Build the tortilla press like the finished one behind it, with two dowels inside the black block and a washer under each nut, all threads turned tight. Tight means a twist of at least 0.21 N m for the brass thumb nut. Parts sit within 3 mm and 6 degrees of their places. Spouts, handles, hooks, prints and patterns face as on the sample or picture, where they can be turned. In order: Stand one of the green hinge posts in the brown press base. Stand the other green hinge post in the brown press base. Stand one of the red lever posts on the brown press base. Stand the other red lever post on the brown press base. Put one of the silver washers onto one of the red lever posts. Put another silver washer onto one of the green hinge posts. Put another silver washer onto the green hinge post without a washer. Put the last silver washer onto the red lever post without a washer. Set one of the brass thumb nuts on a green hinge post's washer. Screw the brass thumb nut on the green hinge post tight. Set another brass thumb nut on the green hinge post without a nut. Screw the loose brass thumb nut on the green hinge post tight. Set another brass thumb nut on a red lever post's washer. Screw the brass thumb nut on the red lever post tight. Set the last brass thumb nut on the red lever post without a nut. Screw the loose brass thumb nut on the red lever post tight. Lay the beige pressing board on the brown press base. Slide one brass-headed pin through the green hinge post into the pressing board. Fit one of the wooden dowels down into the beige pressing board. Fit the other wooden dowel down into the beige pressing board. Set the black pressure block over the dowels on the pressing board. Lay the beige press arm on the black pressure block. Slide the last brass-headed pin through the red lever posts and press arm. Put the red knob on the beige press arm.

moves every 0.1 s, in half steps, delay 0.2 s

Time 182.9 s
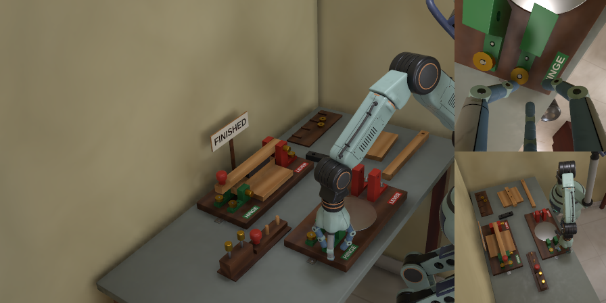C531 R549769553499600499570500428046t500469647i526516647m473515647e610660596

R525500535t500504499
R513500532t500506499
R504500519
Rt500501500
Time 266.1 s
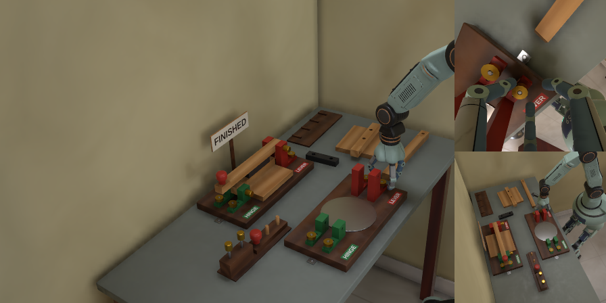C531 R606769630500600501587501450047t500467646i527515647m473515646e640643582

hold
hold
R477500476
R460500451
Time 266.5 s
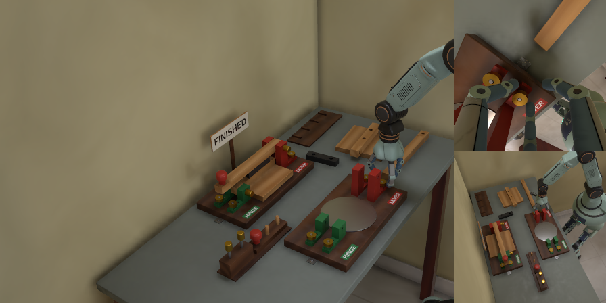C531 R606769632500600501587501450045t500469646i527515647m473515646e639643583

R482498446
R512500455
R521500490
R517500522
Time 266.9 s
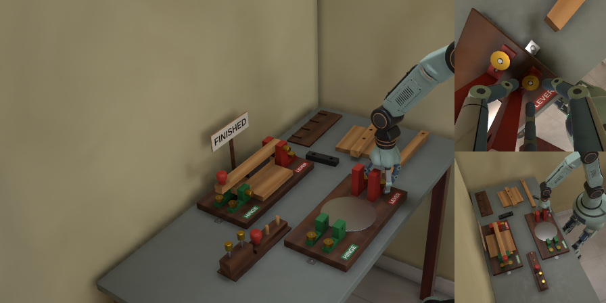C531 R602769621500600502587501450045t500469646i527515647m473515646e640642578

R515500536
R522502536
R537502528t500505499
R548500514t500507499
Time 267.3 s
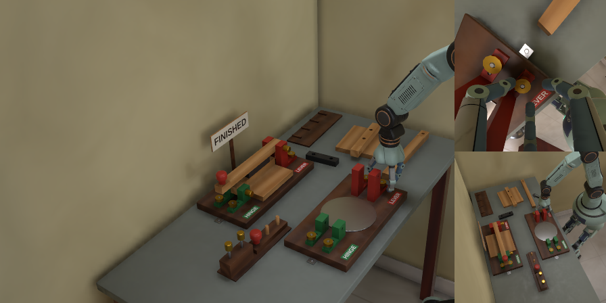C531 R605769627499600501587501450049t500464648i527515647m473515646e641642580

R540500474t500508498
R521500440t500503499
R479500447500500500500t500499500
R444500476
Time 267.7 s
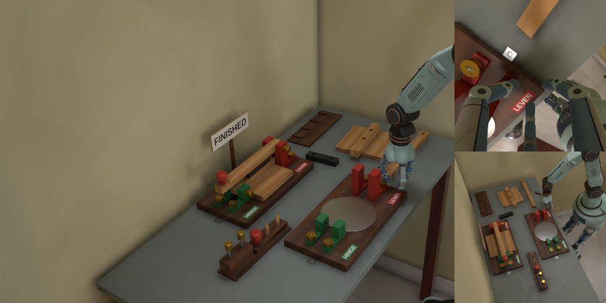C531 R613769623499600502587501450044t500471646i527515647m473515646e644640576

R449502513
R476500537
R501500543t500497501
R519500545
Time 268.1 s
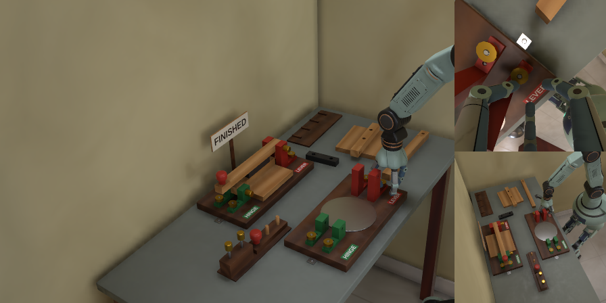C531 R604769622500600501587501451045t500470646i527515647m473515646e641642578

R540502535
R550500515t500505499
R540500474t500506499
R520500442
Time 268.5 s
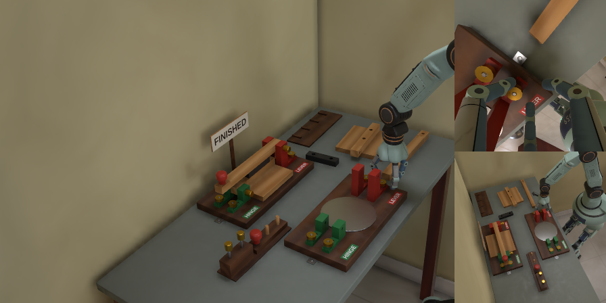C531 R611770629499600501587501450047t500467647i527515647m473515646e642642580

R479500447t500501500
R443500473t500499500
R450500511
R476500537
